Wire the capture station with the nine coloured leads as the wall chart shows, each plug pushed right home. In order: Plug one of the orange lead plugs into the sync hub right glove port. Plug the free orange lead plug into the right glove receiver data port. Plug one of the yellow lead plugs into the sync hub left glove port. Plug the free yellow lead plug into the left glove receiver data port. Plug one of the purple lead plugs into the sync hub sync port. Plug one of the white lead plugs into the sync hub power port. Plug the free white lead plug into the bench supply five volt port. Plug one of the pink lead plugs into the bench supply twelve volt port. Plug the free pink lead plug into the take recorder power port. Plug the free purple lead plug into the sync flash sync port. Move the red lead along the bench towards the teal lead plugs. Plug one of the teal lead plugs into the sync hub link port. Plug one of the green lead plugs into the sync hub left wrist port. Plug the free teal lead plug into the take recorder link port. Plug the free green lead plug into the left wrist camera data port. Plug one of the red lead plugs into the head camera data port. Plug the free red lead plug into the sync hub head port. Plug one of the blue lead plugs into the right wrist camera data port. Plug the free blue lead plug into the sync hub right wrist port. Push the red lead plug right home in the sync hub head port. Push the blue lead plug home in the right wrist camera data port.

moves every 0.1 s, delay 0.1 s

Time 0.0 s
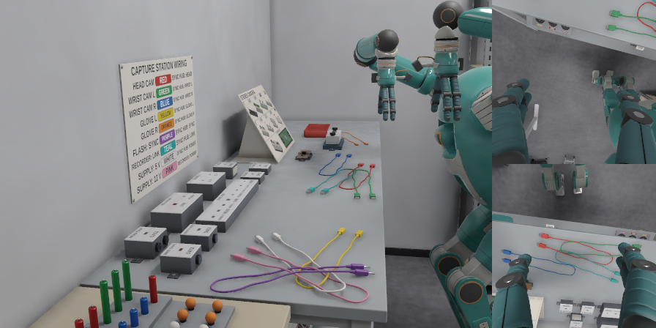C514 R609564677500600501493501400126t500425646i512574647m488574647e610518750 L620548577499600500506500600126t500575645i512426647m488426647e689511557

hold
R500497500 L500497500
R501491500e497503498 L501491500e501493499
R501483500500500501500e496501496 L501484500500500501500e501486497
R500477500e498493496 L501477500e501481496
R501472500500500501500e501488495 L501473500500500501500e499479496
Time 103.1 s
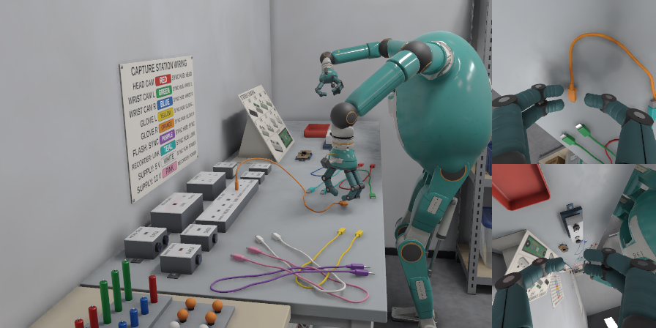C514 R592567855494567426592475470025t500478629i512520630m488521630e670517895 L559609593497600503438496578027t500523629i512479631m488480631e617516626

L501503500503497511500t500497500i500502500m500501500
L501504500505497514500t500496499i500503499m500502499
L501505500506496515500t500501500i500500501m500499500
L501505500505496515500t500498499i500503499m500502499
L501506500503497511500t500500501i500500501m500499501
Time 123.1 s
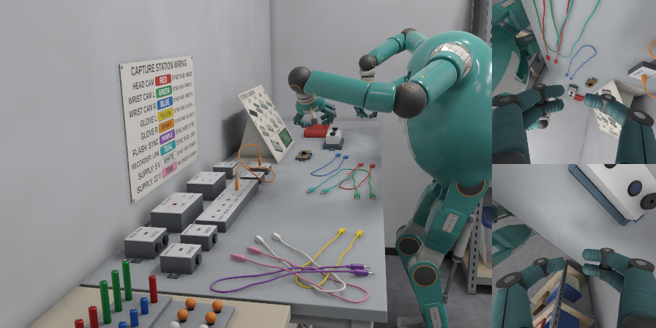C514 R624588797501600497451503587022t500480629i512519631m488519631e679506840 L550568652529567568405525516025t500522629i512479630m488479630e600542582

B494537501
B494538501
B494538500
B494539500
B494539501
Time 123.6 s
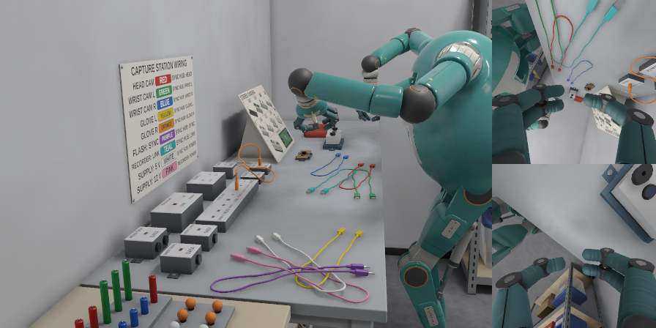C514 R622588776501600497451503587022t500480629i512519631m488519631e677506819 L548568630529567568405525516025t500522629i512479630m488479630e598542561

B494539501
B494540500
B494540500
B494540500
B494540501
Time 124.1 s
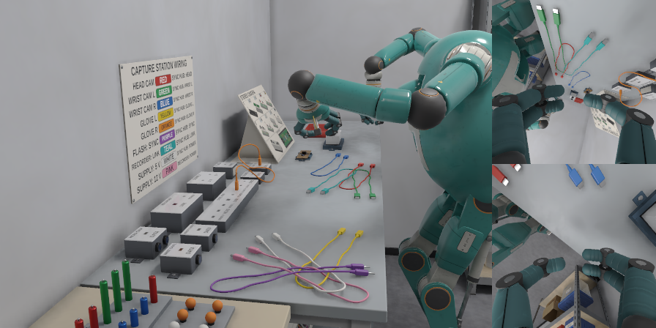C514 R620588751501600497451503587022t500480629i512519631m488519631e675506797 L546568606529567568405525516025t500522629i512479630m488479630e596542538

B494540501
B494540500
B494540500
B494539500
B495538501
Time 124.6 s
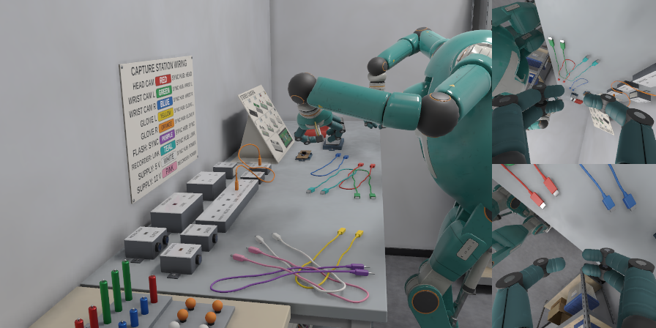C514 R618588729501600497451503587022t500480629i512519631m488519631e673506774 L544568583529567569405525516025t500522629i512479630m488479630e595542516

B495538501
B494538500
B494537500
B495536500
B495535501
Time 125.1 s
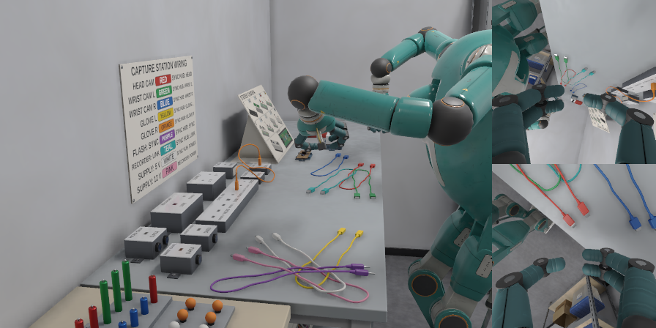C514 R616588708501600497451503587022t500480629i512519631m488519631e671506753 L542568562529567569404525516025t500522629i512479630m488479630e593542495

B495534501
B495533500
B495532500
B495531500
B495530500
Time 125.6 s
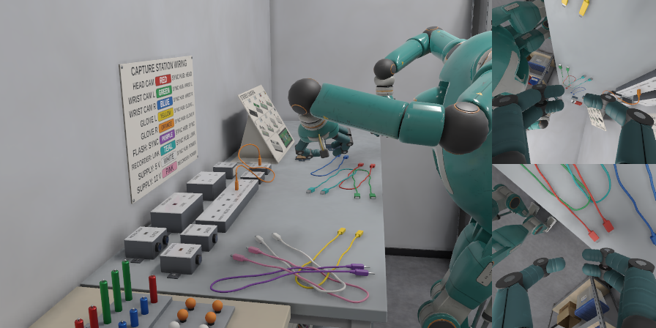C514 R614588691501600497451503587022t500480629i512519631m488519631e669506735 L541568545529567569404525515025t500522629i512479630m488479630e592542476

B496528500
B496527501
B496525501
B496524500
B497523500
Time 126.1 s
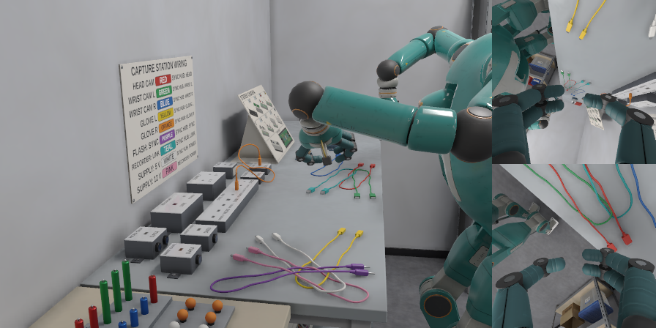C514 R613588676501600497451503587022t500480629i512519631m488519631e668506720 L540568530529567569404525515025t500522629i512479630m488479630e591542461

B497521500
B497519500
B497518500
B498516500
B498514500
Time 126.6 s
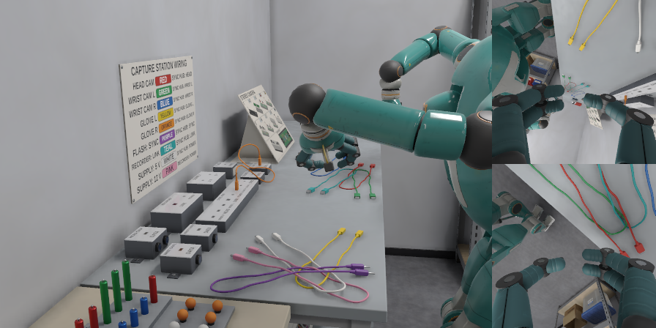C514 R612588665501600497451503587022t500480629i512519631m488519631e667506710 L539568519529567569404525515025t500522629i512479630m488479630e590542451

B498512500
B498510500
B499509500
B499507500
B499505500
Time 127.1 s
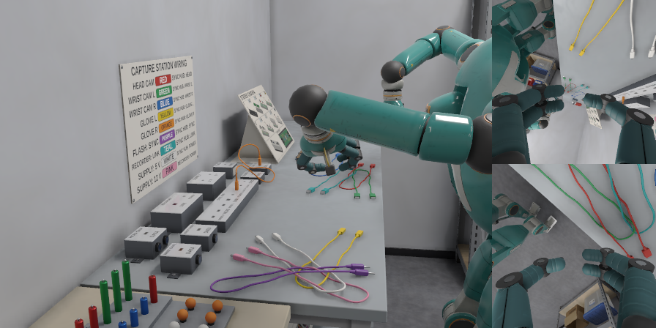C514 R611588659501600497451503587022t500480629i512519631m488519631e666506704 L539567513529567569404525515025t500522629i512479630m488479630e589542445

B500503501
hold
B500502502
B501505505
B503510510
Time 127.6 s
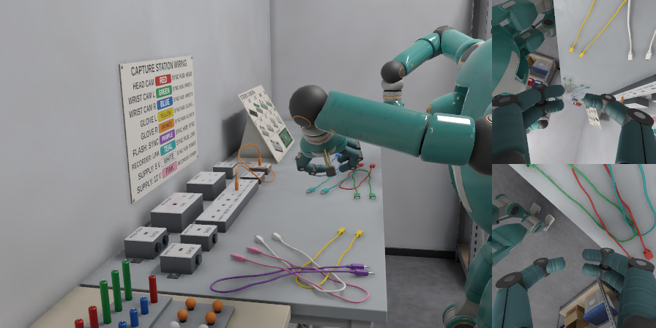C514 R610588657501600497450503587022t500480629i512519631m488519631e665506703 L538568511528567569404525515025t500522629i512479630m488479630e590542443

B504514514
B504518518
B505521522
B506524525
B507527528
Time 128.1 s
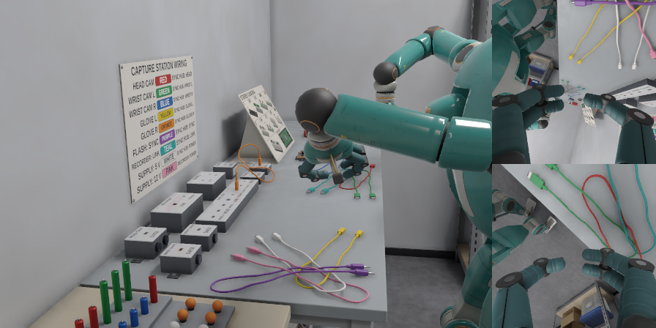C514 R600588645502600497444503583022t500480629i512519631m488519631e650506693 L538567494524567570404525508025t500522629i512479630m488479630e594542429

B508530531
B508533534
B508535536
B509536538
B509537539
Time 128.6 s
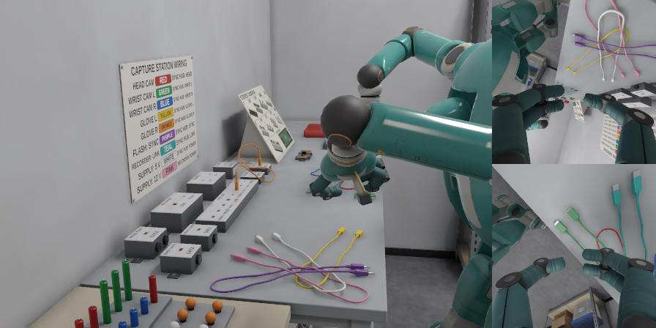C514 R582588621502600498434503575022t500480629i512519631m488519631e624506674 L540568463514567573403525496025t500522629i512479630m488479630e605542404

B509537539
B509537539
B509538539
B509537539
B508536538
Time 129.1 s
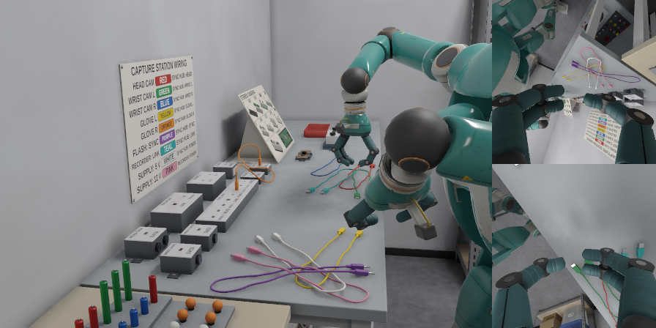C514 R564588586502600498423503563022t500480629i512519631m488519631e599506648 L549568423502567574405525480025t500522629i512479630m488479630e621542379

B508534536
B508532533
B507530531
B507527528
B506524525
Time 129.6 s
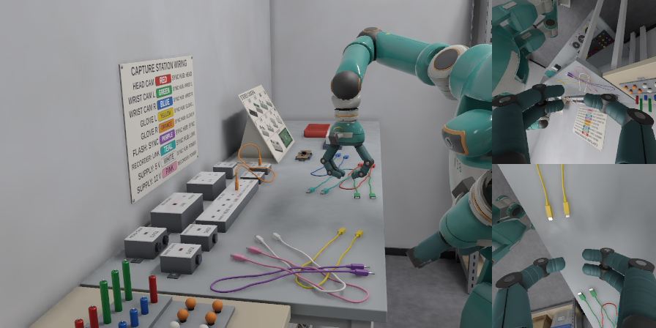C514 R555588557503600499415503553022t500480629i512519631m488519631e582506624 L560568394493567574409525468025t500522629i512479630m488479630e637542359

B505520522
B504517518
B504513514
B503509510
B501505505
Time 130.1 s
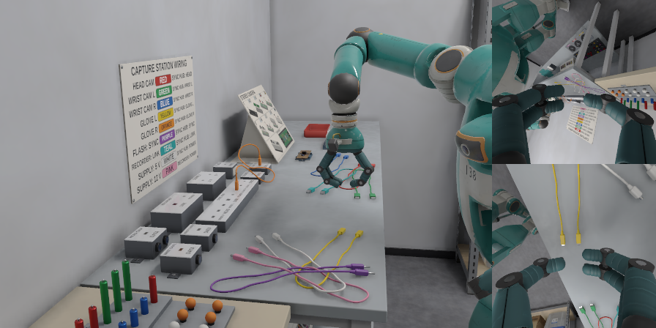C514 R552588543503600499412503548022t500480629i512519631m488519631e574506611 L567568381488567573411525462025t500522629i512479630m488479630e646542351

hold
hold
hold
hold
hold
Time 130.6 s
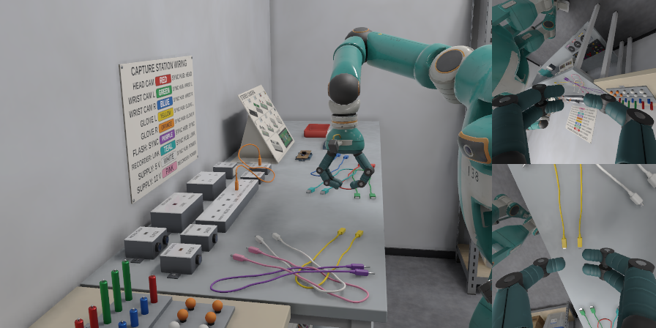C514 R551588543503600498412503547022t500480629i512519631m488519631e574506610 L568568380488567573411525462025t500522629i512479630m488479630e646542350

hold
hold
R499506501
R499513501
R498523502
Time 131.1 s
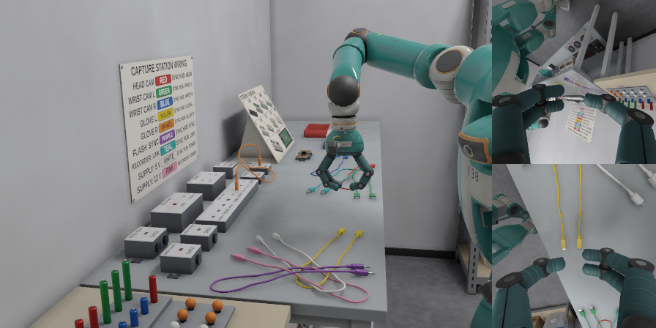C514 R551591543503600499412503547022t500480629i512519631m488519631e573508610 L568568380488567573411525462025t500522629i512479630m488479630e646542350

R497531503500501500500
R497534504
R497533504
R498525502
R498516502
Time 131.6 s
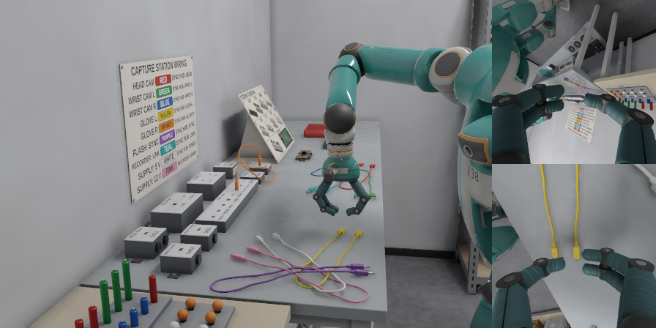C514 R550607544503600499412503548022t500480629i512519631m488519631e570518610 L568568380488567573411525462025t500522629i512479630m488479630e646542350

R499508501
R500502500500501500500
hold
R500500500
hold
R500504501
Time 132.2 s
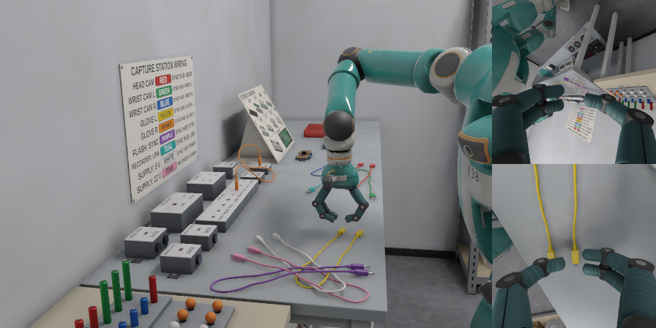C514 R549609545503600499413503549022t500480629i512519631m488519631e570519610 L568568380488567573411525462025t500522629i512479630m488479630e646542350

R500509502
R500513502
R499515502
R499513501500500501500
R500511500
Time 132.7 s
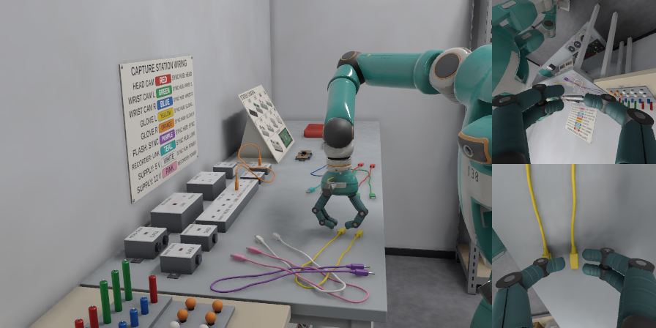C514 R549616546503600498413503549022t500480629i512519631m488519631e569523609 L568568380488567573411525462025t500522629i512479630m488479630e646542350

R501508500
R501505500
hold
hold
hold
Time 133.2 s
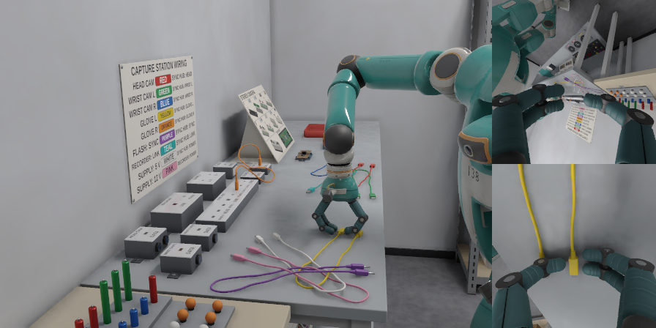C514 R549617545503600498413504548021t500480628i512519631m488519631e569525609 L568568380488567573411525462025t500522629i512479630m488479630e646542350

Rt500499502
Rt500504502i500496500m500496500
Rt500505501i500495500m500495500
Rt500505501i500495500m500495500
Rt500504500i500495500m500495500
Rt500504500i500495500m500495500
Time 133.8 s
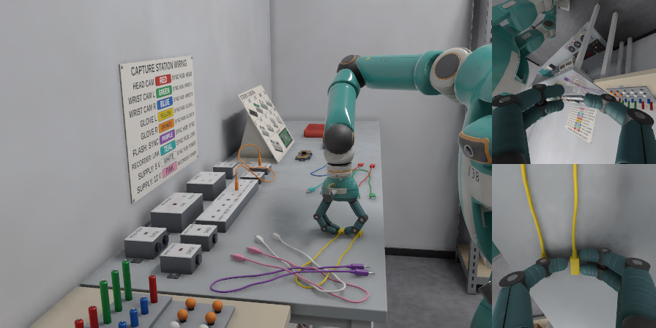C514 R550617545503600498413504548014t500484629i512514631m488514631e569524609 L568568380488567573411525462025t500522629i512479630m488479630e646542350

Rt500504500i500495500m500495500
Rt500504500i500495500m500495500
Rt500499500i500495500m500500499
Ri500497500m500501499
Rt500508495i500495496m500493496
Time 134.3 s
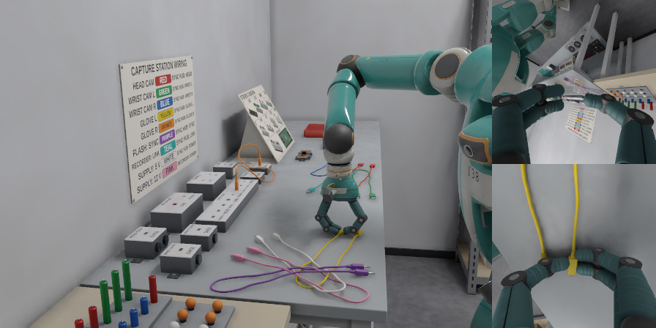C514 R549617545503600498413504548008t500484629i512508631m488510631e569524609 L568568380488567573411525462025t500522629i512479630m488479630e646542350

Rt500510495
Rt500508498i500497498m500494498e502507501
Rt500507498i500496498e506514503
Rt500507497i500495497m500493497e508517504
Rt500508497e509519504
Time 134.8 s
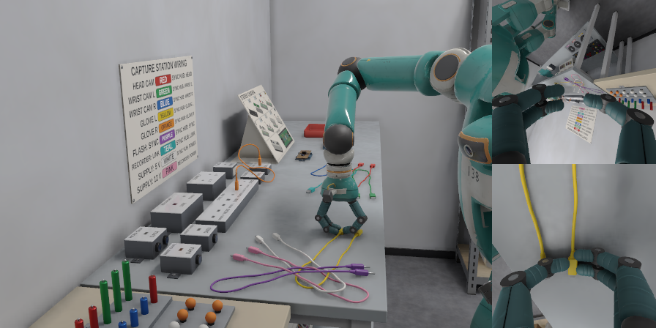C514 R549617545503600498413503548006t500486629i512508630m488510631e571528611 L568568380488567573411525462025t500522629i512479630m488479630e646542350

Re509520503
Rt500509496i500494496m500492496e510521503
Re511522503
Ri500493496m500491495e512525502
Re514528501
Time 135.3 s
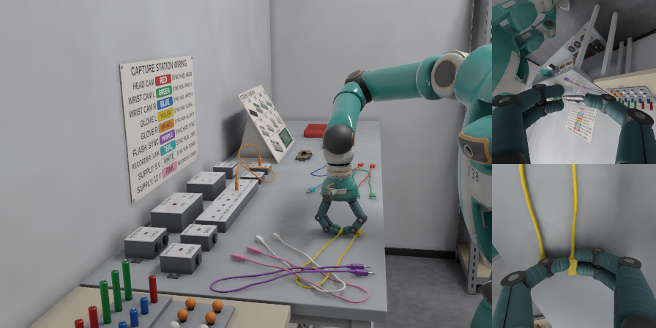C514 R549617545503600498413503548006t500486629i512508630m488510631e576539612 L568568380488567573411525462025t500522629i512479630m488479630e646542350

Rt500510495i500492495m500490494e515530500
Re515531498
R500502501t500511494m500489494e512524498
R500498501e506510499
R500492503500500501500t500512493i500491494m500488493e503497502
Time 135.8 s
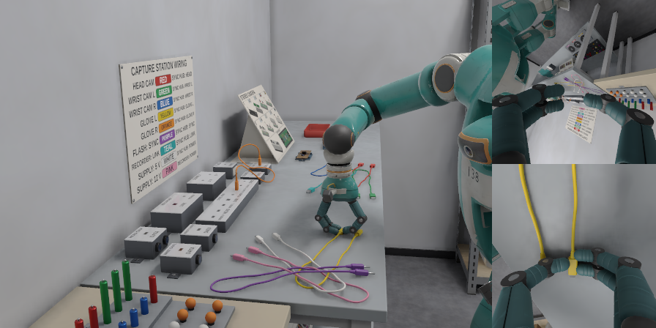C514 R549617545503600498413503549006t500486629i512508631m488510631e582551612 L568568380488567573411525462025t500522629i512479630m488479630e646542350

R498484505499502502500
R495481512497506505500
R490480522494510509500t500513492i500490493m500487492
R488482527491511512500e542472520
R487484528490512513500t500514492i500489493m500486491e551495514
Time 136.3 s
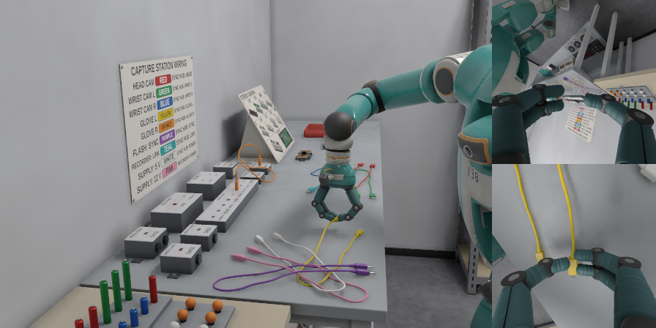C514 R546608552492599491418498558006t500486629i512508630m488510631e594538620 L568567380488567573411525462025t500522629i512479630m488479630e646542350

R486486530491514513500e554509510
R484486535490516515500t500515491i500488492e556514504 Le500500500
R482484538489517516500e557517499
R482483539489517517500t500516491m500484490
R482484539489518517500
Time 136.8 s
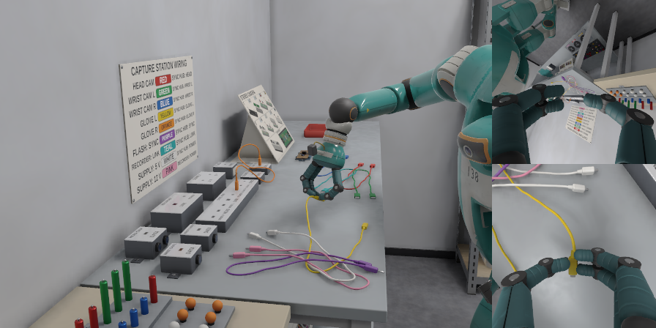C514 R535599570462590477439494579006t500486629i512508631m488510631e624545623 L568568380488567573411525462025t500522629i512479630m488479630e646542350

R481483539488518517500t500517489i500487491m500484489
R481485539489517517500
R481488538490517517500i500486490m500483488
R480491538492516518500
R479497538496514518500t500518488i500485490m500482488
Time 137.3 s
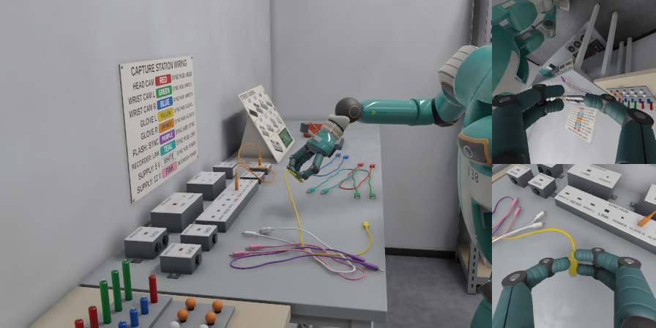C514 R523591591429567478470499595006t500486629i512508631m488510631e639559615 L568567380488567573411525462025t500522629i512479630m488479630e646542350

R478501538498513518500
R478504537499512518500t500519487i500484489m500481487
R478505538501512518500
R477505538501512518500
R477505537500512517500
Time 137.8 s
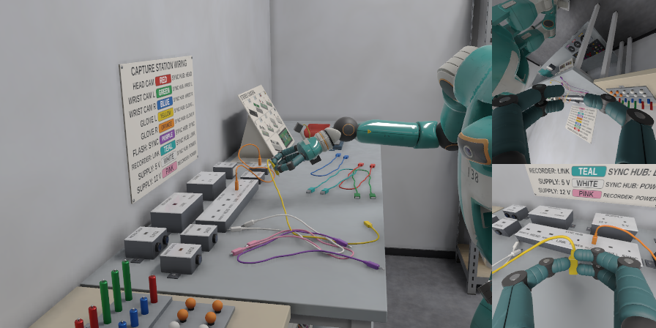C514 R508591614406534498496496600006t500487629i512508631m488511631e637574606 L568568380488567573411525462025t500522629i512479630m488479630e646542350

R477505536500512517500i500484488m500480486
R476506533500512516500
R476509526501510514500
R476511518501508511500
R478511512500506508500
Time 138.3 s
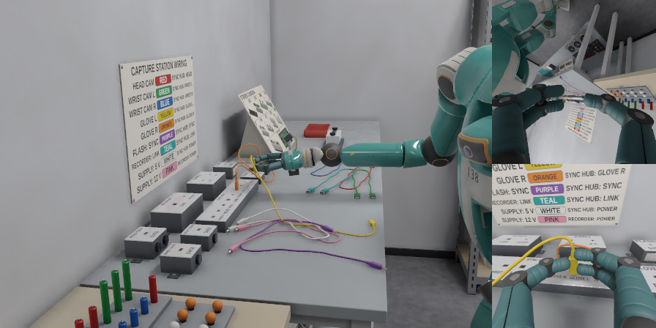C514 R495595630402508516516498599006t500487629i512508631m488511631e624579604 L568568380488567573411525462025t500522629i512479630m488479630e646542350

R480511507500505507500
R485508505500503505500
R490505503500502502500
R495502501t500521485i500482488m500480488
hold
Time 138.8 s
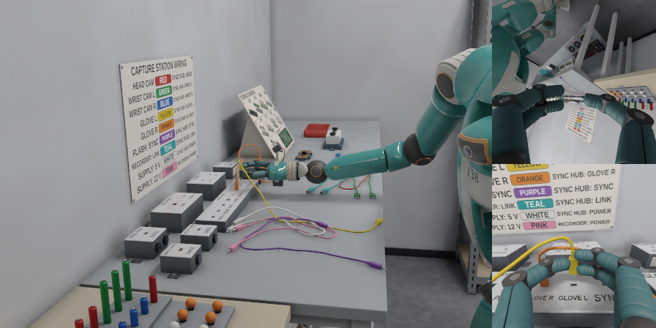C514 R487598632402500521521500598006t500487629i512508631m488511631e615580603 L568568380488567573411525462025t500522629i512479630m488479630e646542350

hold
hold
hold
hold
hold
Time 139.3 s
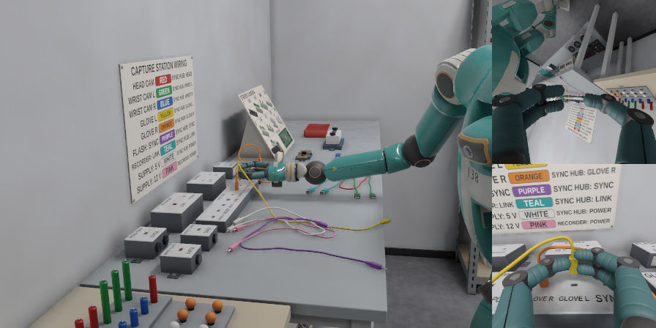C514 R487599632402500521521500598005t500487629i512508632m488511632e615580603 L568568380488567573411525462025t500522629i512479630m488479630e646542350

hold
hold
hold
hold
hold
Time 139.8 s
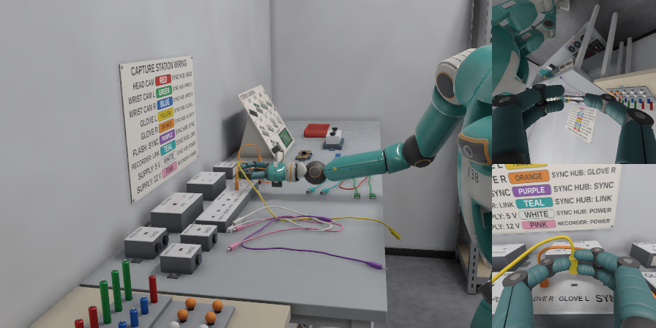C514 R487599632402500521521500598005t500487629i512508632m488511632e615580603 L568568380488567573411525462025t500522629i512479630m488479630e646542350

hold
R501502500501501500500
R501504499502503500500
R501505498
R501507498501502499500
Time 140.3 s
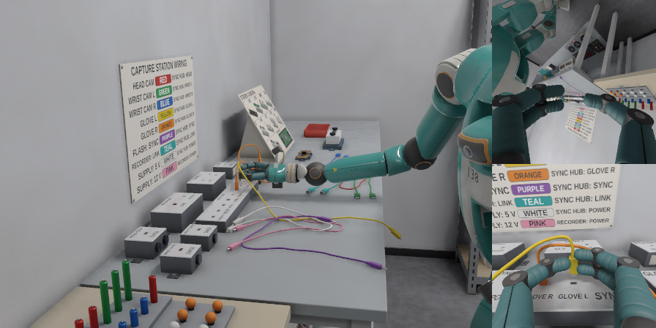C514 R488600632403500524524498597005t500487629i512508632m488511632e615583600 L568568380488567573411525462025t500522629i512479630m488479630e646542350

R501507500
R500506500
R500505500
R500505501
R500505501
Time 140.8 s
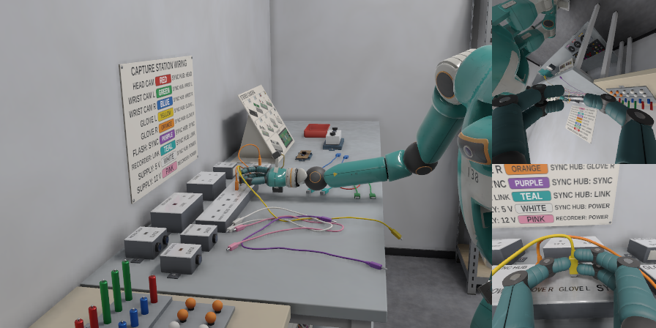C514 R488602632403500525525497597005t500487629i512508632m488511632e614584599 L568568380488567573411525462025t500522629i512479630m488479630e646542350

R500505500
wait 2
R500506500
hold
R500508500
R500509500
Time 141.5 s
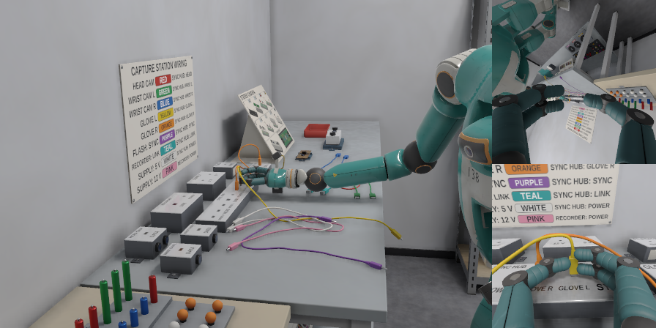C514 R488603632403500525525497597005t500487629i512508632m488511632e614583600 L568568380488567573411525462025t500522629i512479630m488479630e646542350

hold
hold
R500509500
R500510500
R500512500
R500514500
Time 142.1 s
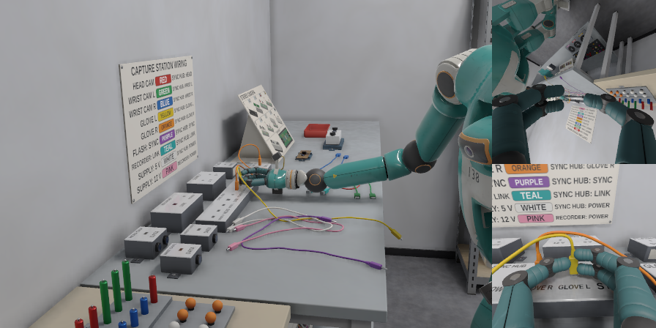C514 R488603632403499525525497597005t500487629i512508632m488511632e613583600 L568568380488567573411525462025t500522629i512479630m488479630e646542350

R500515501
R500514501
hold
hold
Lt500502502i500498502m500498502
Lt500513511i500487511m500487511
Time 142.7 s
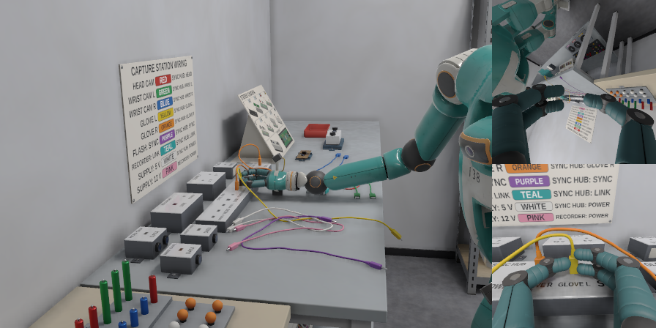C514 R488604632403499525525497597005t500487629i512508632m488511632e613583600 L568568380488567573411525462026t500522630i512479631m488479631e646542350

Lt500531517i500468517m500468517
Lt500544514i500459514m500460514
Lt500535506i500465506m500465506
Lt500524499i500480500m500480500
Li500488498m500488498
